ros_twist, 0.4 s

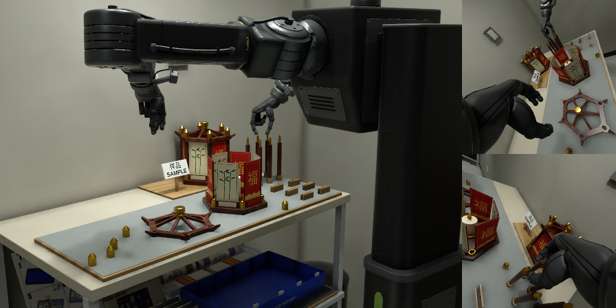R 645 -212 195, -10 10 -99, 71 71 0, 13, tips 13 21 104, 13 57 105, 5 36 62, -8 34 55, -18 33 50. L 449 275 285, 0 0 -100, -76 65 0, 43, tips 12 -11 104, 20 -67 105, 6 -67 105, -8 -34 55, -18 -33 50. Base. Camera -704 883 507, 79 -57 -22, -58 -81 0

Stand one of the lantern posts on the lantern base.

right_twist: {linear: {x: 0.004, y: 0.008, z: -0.050}, angular: {x: 0.00, y: 0.00, z: 0.00}}
right_gripper: {position: 0.014}
right_thumb: {thumb_x: 0.000, thumb_y: 0.000, thumb_z: 0.000}
right_index: {index_x: 0.000, index_y: 0.000, index_z: 0.000}
right_middle: {middle_x: 0.000, middle_y: 0.000, middle_z: 0.000}
right_ring: {ring_x: 0.003, ring_y: 0.000, ring_z: 0.001}
right_little: {little_x: 0.000, little_y: 0.000, little_z: 0.000}
left_twist: {linear: {x: 0.000, y: 0.000, z: 0.000}, angular: {x: 0.00, y: 0.00, z: 0.00}}
left_gripper: {position: 0.043}
left_thumb: {thumb_x: 0.000, thumb_y: 0.000, thumb_z: 0.000}
left_index: {index_x: 0.000, index_y: 0.000, index_z: 0.000}
left_middle: {middle_x: 0.000, middle_y: 0.000, middle_z: 0.000}
left_ring: {ring_x: 0.000, ring_y: 0.000, ring_z: 0.000}
left_little: {little_x: 0.000, little_y: 0.000, little_z: 0.000}
cmd_vel: {linear: {x: 0.000, y: 0.000}, angular: {z: 0.000}}
